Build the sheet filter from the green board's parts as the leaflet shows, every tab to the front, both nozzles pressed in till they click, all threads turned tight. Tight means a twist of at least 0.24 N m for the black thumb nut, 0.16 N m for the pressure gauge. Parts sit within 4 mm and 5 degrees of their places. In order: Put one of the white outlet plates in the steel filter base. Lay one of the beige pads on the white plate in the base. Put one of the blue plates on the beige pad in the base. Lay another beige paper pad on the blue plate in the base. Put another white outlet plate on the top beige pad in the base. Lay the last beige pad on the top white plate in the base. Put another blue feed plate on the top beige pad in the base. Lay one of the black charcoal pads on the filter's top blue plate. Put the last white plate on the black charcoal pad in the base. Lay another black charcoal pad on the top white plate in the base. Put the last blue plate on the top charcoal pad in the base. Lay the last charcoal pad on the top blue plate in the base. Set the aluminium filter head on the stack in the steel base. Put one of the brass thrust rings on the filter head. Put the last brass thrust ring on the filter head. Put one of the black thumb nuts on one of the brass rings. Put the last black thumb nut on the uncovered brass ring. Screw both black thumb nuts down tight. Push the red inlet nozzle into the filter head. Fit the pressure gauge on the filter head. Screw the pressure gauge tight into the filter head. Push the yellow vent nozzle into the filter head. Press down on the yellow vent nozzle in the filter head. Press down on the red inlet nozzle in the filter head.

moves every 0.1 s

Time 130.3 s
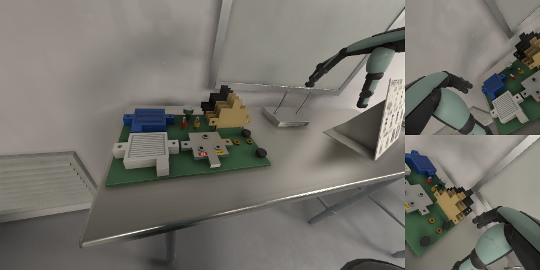C538 R571515320499600500458500591081t513490603i518589604m503590605e623514257 L491491293500600500542500409081t513510603i518411604m503410605e445483238 E474521

R499498498 L499499498
E490501
E465504
E431507
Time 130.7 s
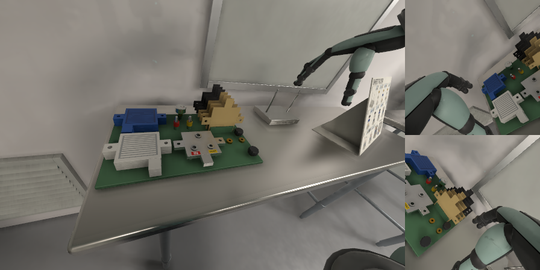C537 R563515325499600500451500587081t513490603i518589604m503590605e621514266 L486491292500600500549500413081t513510603i518411604m503410605e444483233 E469522

E401511
E386512
E388512
E410510
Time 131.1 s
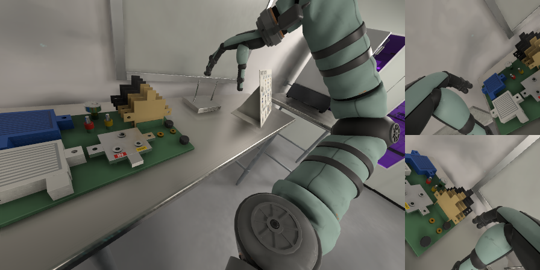C533 R513516343499600499417500556081t513490603i518589604m503590605e591515317 L459492279500600500583500445081t513510603i518411604m503410605e448484207 E442525

E444506
hold
hold
hold
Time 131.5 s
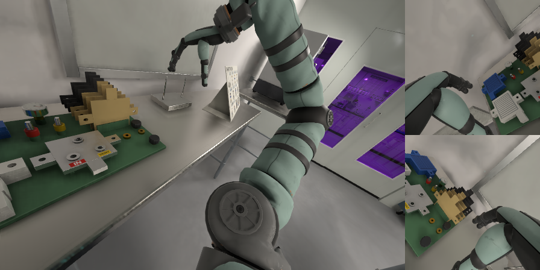C531 R496517343499600499410500543081t513490603i518589604m503590605e577516329 L452493272500600500590500457081t513510603i518411604m503410605e452485200 E434526

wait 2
R501498499
L501498498
R501496498e500496499 L502496498
R502492498e503489496 L502492498e506491497
R503487498e505483494 L503487497e509484494
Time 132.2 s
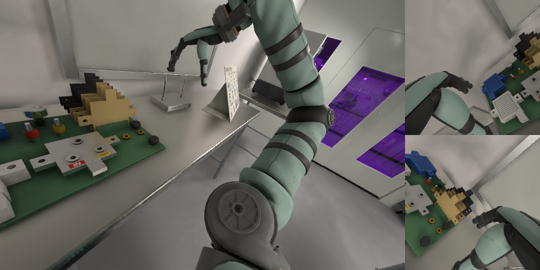C531 R496517344500600499410500543081t513490603i518589604m503590605e577515328 L452493272500600500591500458081t513510603i518411604m503410605e453484199 E434526

R503484497501500501500e505479495 L503484497501500501500e508481494
R502482497e505477497 L502482497e507479495
R501479498e504474499 L501479498e507477496
R500476499e503471499 L501476498e509475498
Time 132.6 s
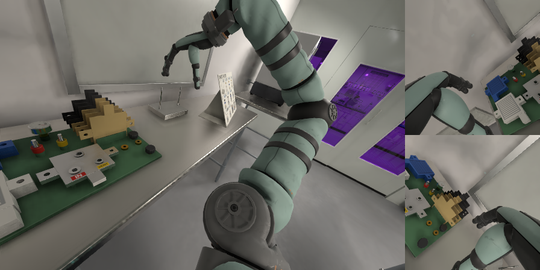C530 R490519346499600500409499542081t513490603i518589604m503590605e574514329 L447494274499600500591501458081t513510603i518411604m503410605e452484199 E434526

R500473499e501471500 L501473498e510476499
R501473498e501474501 L501474498e509477500
R501477498e502476502 L500478498e507478499
R500478498e502477502 L500478499e506479499
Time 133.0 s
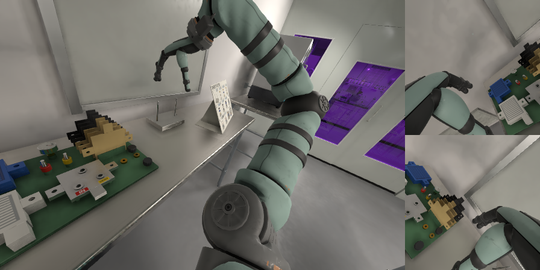C529 R483520349499600500409499542081t513490603i518589604m503590605e567514332 L440496277499600500591501459081t513510603i518411604m503410605e450485200 E434526

R500478498e501478503 L500478499e506479500
R500478499500500501500e501479503 L500479498e506479499
R500479499e501480503 L500480498e505480499
R500479498e500480503 L501479498e505481500
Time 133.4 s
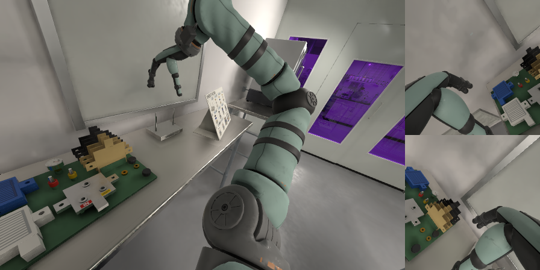C528 R476522352498600500409499541081t513490603i518589604m503590605e561516336 L433498279499600500591501459081t513510603i518411604m503410605e447487202 E434526

R500479498e500480503 L501479498e505481501
R500480498e500481503 L500480498e504481500
R500478499e500480503 L500479499e505481501
R500478499e500479502 L500479499e505481501
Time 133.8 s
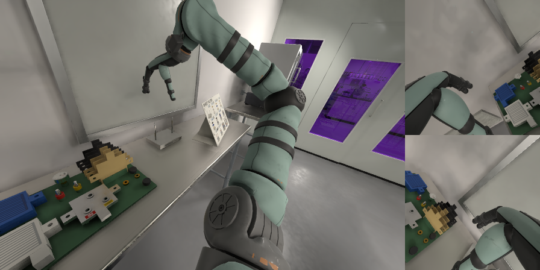C527 R470524354498600500409499541081t513490603i518589604m503590605e556517339 L428499282499600500591501459081t513510603i518411604m503410605e444488204 E434526

R501478499e500478500 L500478498e505481501
R501479498e500478500 L500479498e505481501
R500479498e501478499 L500480498e504481501
R500479499e502476498 L500480498e503482501
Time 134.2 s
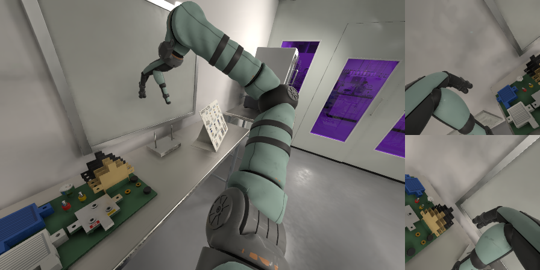C527 R465525356499600500409499541081t513490603i518589604m503590605e552517341 L423501284499600500591501460081t513510603i518411604m503410605e441490206 E434526

R500478499500500500500e502474496 L500478498e504481502
R500479498e502474496 L500479499e504481502
R501478498e502473495 L500479499e504481502
R500477499e502473494 L500478498e504481502
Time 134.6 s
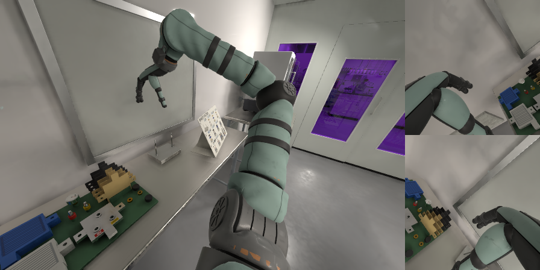C526 R461526358499600500409499541081t513490603i518589604m503590605e549514340 L419502286499600500591501460081t513510603i518411604m503410605e439491208 E434526

R500479499e501474496 L500479498e503481501
R500478498500500500500e501474495 L500478498e504481502
R500479498e501475496 L500479498e503482502
R500480499e501477497 L500481498e502482502
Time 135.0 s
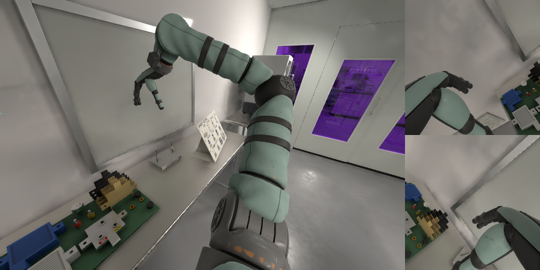C525 R458527359499600500409499541081t513490603i518589604m503590605e546512339 L415502287499600500592501460081t513510603i518411604m503410605e437492210 E434526

R500480499e501477497 L500481499e502482502
R500479498e501477497 L500480499500500500500e503482502
R500479498e500477498 L501479498e503481502
R500480498e500478498 L501480498e501481501
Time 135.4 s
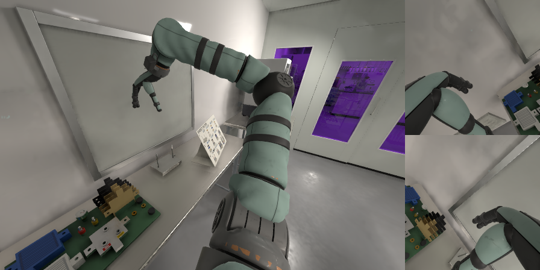C525 R455528360499600500409499541081t513490603i518589604m503590605e544510338 L413503288500600500592500460081t513510603i518411604m503410605e436493211 E434526

R501480498e501478499 L500481498e500482501
R500479499e500477498 L499480498e501481502
R500479499500500500500e500478499 L500480498e501481502
R500482498e501480501 L500482498e499482500
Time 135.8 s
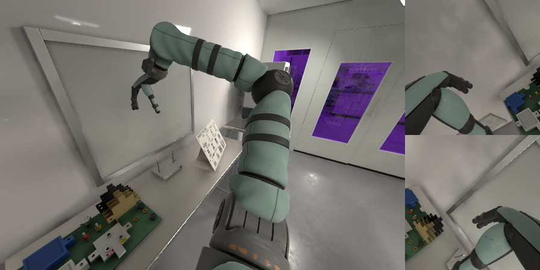C525 R454528361499600500409499541081t513490603i518589604m503590605e543509338 L411504289500600500592500460081t513510603i518411604m503410605e435493212 E434526

R500486498e502483502 L500486498e497483499
R501489498e501488502 L500490498e498488500
R501493498e500494501 L501493498e500494501
hold
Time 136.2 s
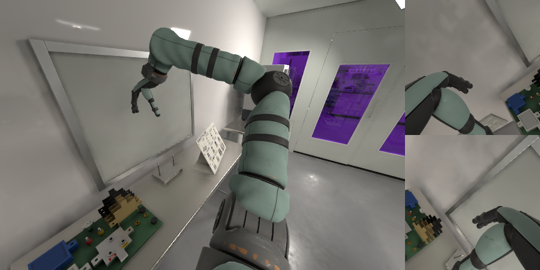C525 R453531361499600499409499541081t513490603i518589604m503590605e543510339 L410506289500600500592500460081t513510603i518411604m503410605e433494211 E434526

L501498498
hold
hold
hold
E503503
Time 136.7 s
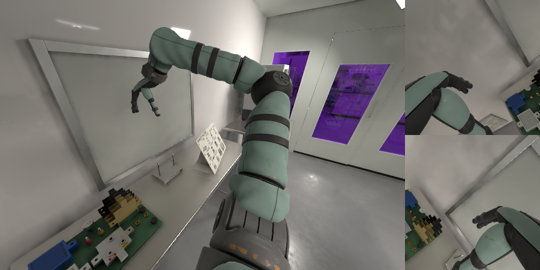C525 R453530361499600500409499541081t513490603i518589604m503590605e543510338 L410506289500600500592500460081t513510603i518411604m503410605e433494211 E434526

E519518
E549544
E583573
E610597
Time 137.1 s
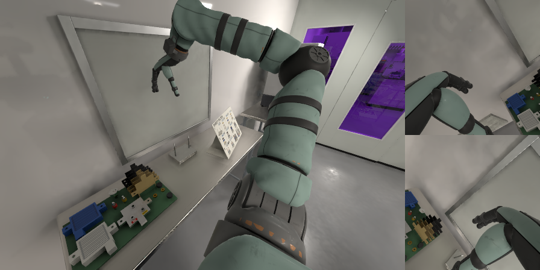C531 R469528367499600500414499551081t513490603i518589604m503590605e556508333 L418503300500600500586501449081t513510603i518411604m503410605e432492220 E441532

E625610
E624609
E607595
E576568
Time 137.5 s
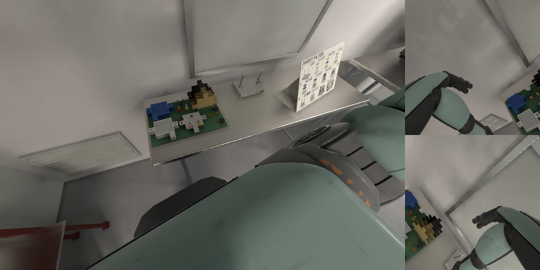C560 R550519368499600500457499590081t513490603i518589604m503590605e604499293 L471494341500600500544500410081t513510603i518411604m503410605e438483267 E474561

hold
hold
hold
hold
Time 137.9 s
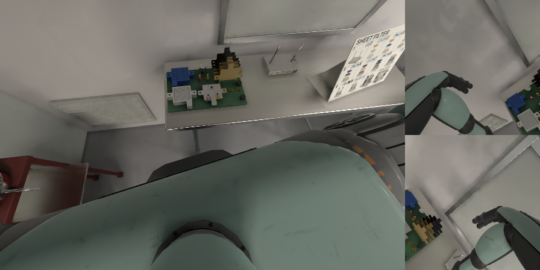C568 R569517362499600500470499595081t513490603i518589604m503590605e611497280 L486493346500600500530501405081t513510603i518411604m503410605e443481278 E483569

hold
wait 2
E493493
E471471
E440441
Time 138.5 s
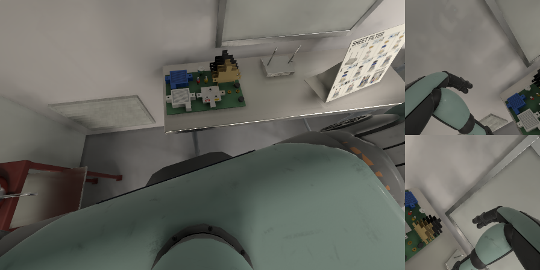C566 R564518364499600500467499594081t513490603i518589604m503590605e609498283 L483493345500600500534500406081t513510603i518411604m503410605e442482275 E481567

E413416
E405409
E418422
E449451
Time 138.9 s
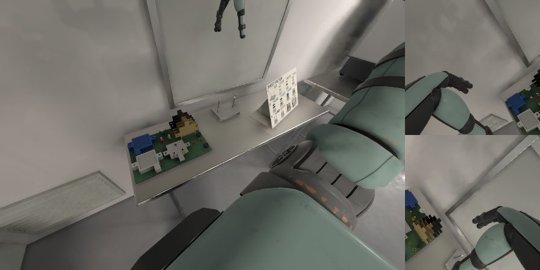C545 R514523373499600500435499576081t513490603i518589604m503590605e585503314 L444499325500600500566500425081t513510603i518411604m503410605e432487245 E459546

hold
hold
hold
hold
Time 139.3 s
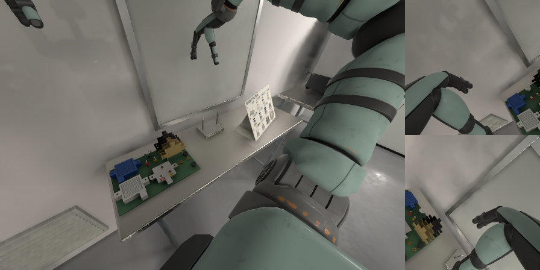C540 R502525372499600500428499570081t513490603i518589604m503590605e578505320 L437500319500600500572501431081t513510603i518411604m503410605e431489238 E454541

hold
hold
B501499501
B508494509
B520485522
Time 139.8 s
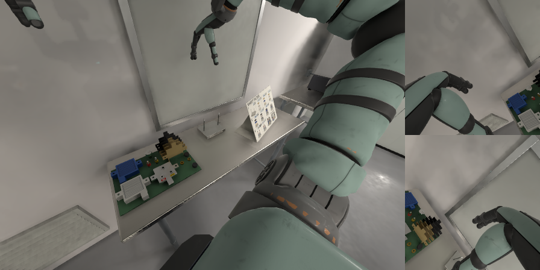C540 R502524373499600501428499570081t513490603i518589604m503590605e578505321 L437500319499600501572501431081t513510603i518411604m503410605e431489240 E454541

B531476534
B538470542
L496503516498500499500 B541469545
B539471542
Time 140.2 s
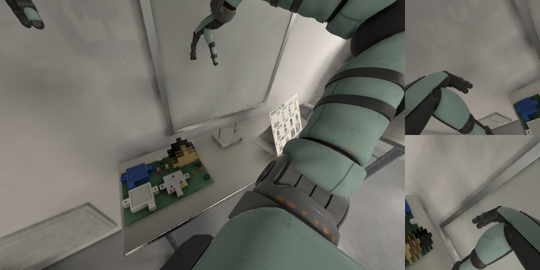C540 R501525373499600499428500570081t513490603i518589604m503590605e578504315 L436500320500600499572499431081t513510603i518411604m503410605e432489237 E454541

B531476534
B519484522
hold
hold
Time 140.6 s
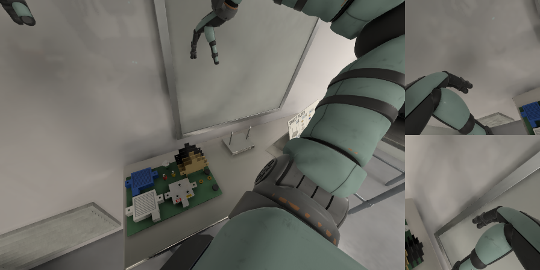C541 R502525370499600500428500570081t513490603i518589604m503590605e580504315 L437500316500600499572499431081t513510603i518411604m503410605e431487232 E454541

hold
hold
hold
hold
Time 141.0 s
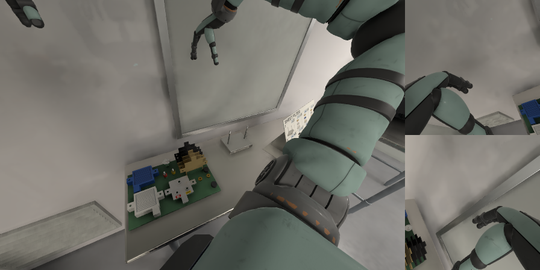C540 R502524373499600500428499570081t513490603i518589604m503590605e577505322 L437500319500600500572500431081t513510603i518411604m503410605e431489241 E454541

hold
hold
R499495492
hold
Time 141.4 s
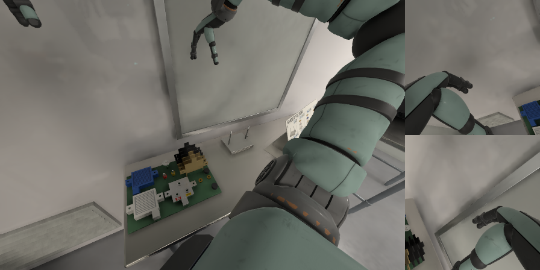C540 R502525372499600500428500570081t513490603i518589604m503590605e578504318 L437500318500600500572500431081t513510603i518411604m503410605e432488237 E454541

R502497493i500501500 L501498493
R501500499t500496499i500505498m500502499 L501500499
Rt499489494i500512493m500509495
Rt500483490i500518489m500516490
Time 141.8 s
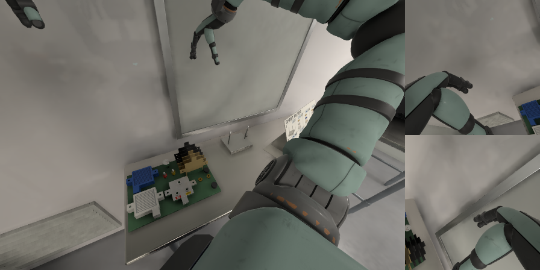C540 R502525373499600500428499570081t512486602i518593603m503592604e578505321 L437500319500600500572500431081t513510603i518411604m503410605e432489240 E454541

Rt500483488i500517488m500516489
Rt500489491i500512490
Rt500494494i500505494m500507494
Ri500503495
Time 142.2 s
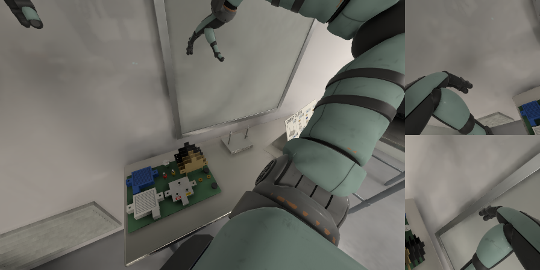C540 R501525372499600500428499570081t512469590i518608592m503609592e578505319 L437500319500600500572500431081t513510603i518411604m503410605e431489238 E454541

Ri500502497
R501499499
R502502503499501501500
R505509507497503502500
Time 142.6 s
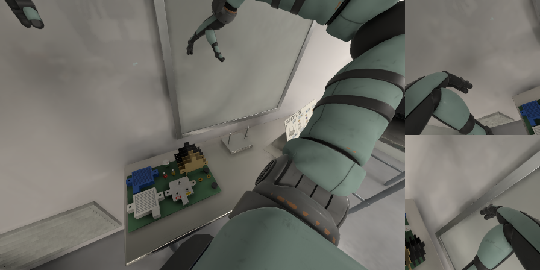C540 R502526374498600499429499571081t512469589i518610590m503610591e578505320 L437500319500600500572500431081t513510603i518411604m503410605e432489239 E454541

R509518511495506503500
R511528514492508504500
R510540516489509505500e510533521
R505553517486510505500e507542526
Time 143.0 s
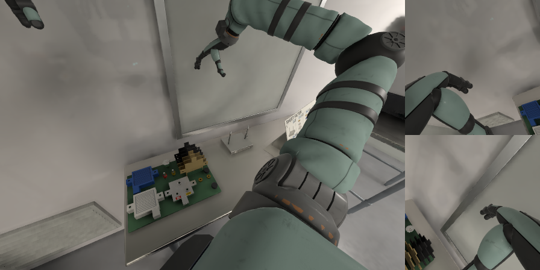C540 R506538379491599487437504578081t512469589i518610590m503610591e582515326 L437500319500600500572500431081t513510603i518411604m503410605e432489239 E454541

R496566515484511504500e501548529
R484578509481512503500e494554531
R469587500480512500500e483558533
R455594489480513496500e470558533
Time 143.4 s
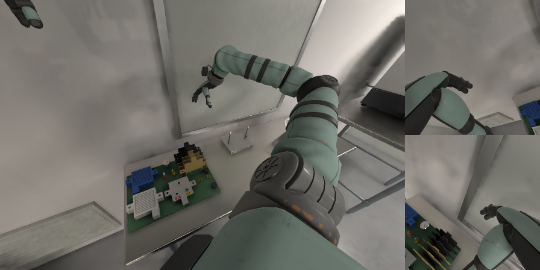C540 R496578382483589458453530583081t512469589i518610590m503610591e579539340 L436500319500600500572500431081t513510603i518411604m503410605e431489238 E454541

R443595475482513492500e457555531
R435590461486511489500e445547527
R432582448492508486500e436540521
R434572438499505485500e430533514
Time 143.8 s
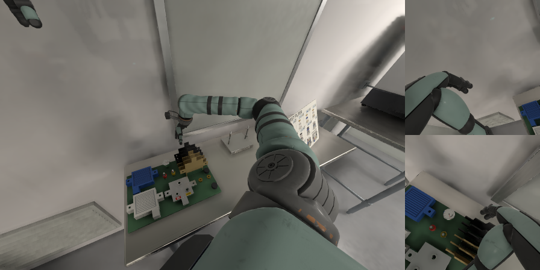C540 R469617363492582444473553581081t512469589i518610590m503610591e555560352 L437500319500600500572500431081t513510603i518411604m503410605e432488238 E454541

R438562433506502487500e424523507
R445550433513499489500e424511500
R455540438518497493500e424505492
R463531445520495497500e429498486
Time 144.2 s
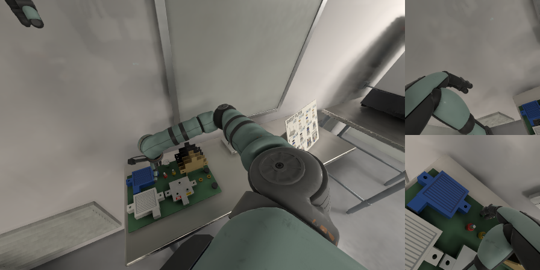C540 R447640337506592461478539589081t512469589i518610590m503610591e522567352 L437500319500600500572500431081t513510603i518411604m503410605e432489238 E454541

R471523454521493500500e436493482
R477516464521492503500e445493479
R482510472519492505500e454492478
R486506479516493506500e462490479
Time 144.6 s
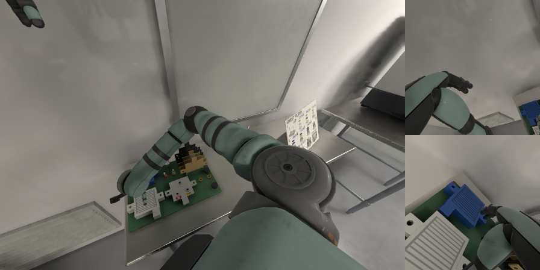C540 R437647323505599491466510594081t512469589i518610590m503610591e497563343 L437500319500600500572500431081t513510603i518411604m503410605e433489239 E454541

R489503485512494506500e471492482
R492501490509495505500e481494487
R496500495505497503500e489496492
hold
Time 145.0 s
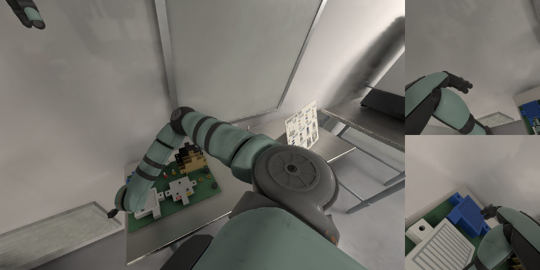C540 R434648320499600502460498592081t512469589i518610590m503610591e488561338 L437500319500600500572500431081t513510603i518411604m503410605e432489239 E454541

R501498499
R501498499
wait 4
R501497498
hold
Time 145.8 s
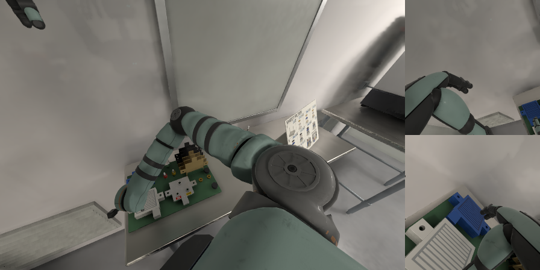C540 R434648320499600502460498592081t512469589i518610590m503610591e488560337 L437500319500600500572500431081t513510603i518411604m503410605e432489239 E454541

hold
hold
R501495499t500505504i500495504m500495504
R501492499i500496502m500498501
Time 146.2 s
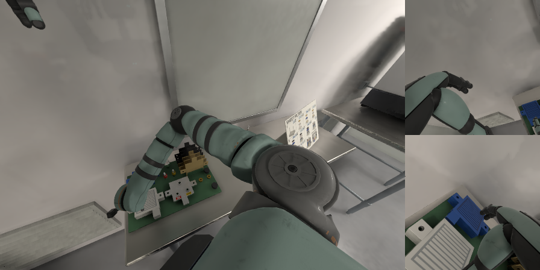C540 R434647320499600502460498592081t512471591i518608591m503608593e488560338 L437500319500600500572500431081t513510603i518411604m503410605e432489239 E454541

R500498499t500501501i500498501m500499501
R500506499501499499500t500503502i500499501m500499500
R501509499t500509506i500493505m500495503
R500508499500500500500t500501501i500498502m500498502
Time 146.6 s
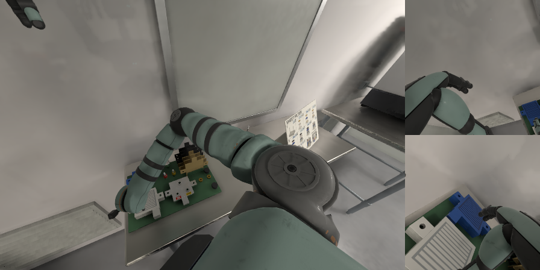C540 R434650320500600503460497591081t512476595i518603595m503605594e488561337 L437500319500600500572500431081t513510603i518411604m503410605e432489239 E454541

Rt500506504i500496502m500497502
R501500498t500496498i500502499m500501500
Rt500502501i500497502m500499501
Rt500496498i500503499m500501500
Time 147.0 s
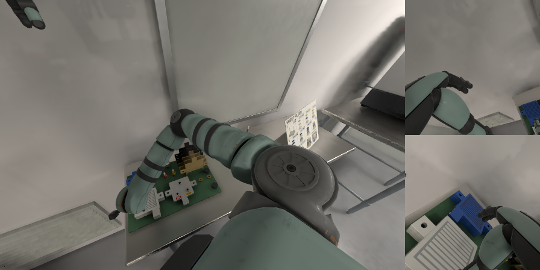C540 R434650320500600502460498592081t512476595i518602595m503605595e488562337 L437500319500600500572500431081t513510603i518411604m503410605e432489239 E454541

R501499499i500502499
R501504498
R502509498
R502514498500500501500
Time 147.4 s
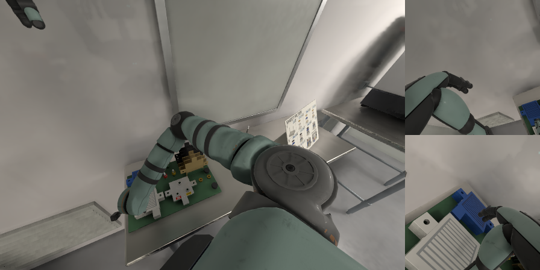C540 R435654320499600502460498592081t512474594i518605594m503605595e488564336 L437500319500600500572500431081t513510603i518411604m503410605e432489239 E454541

R502518497
R501519498
R500518499
R500513500
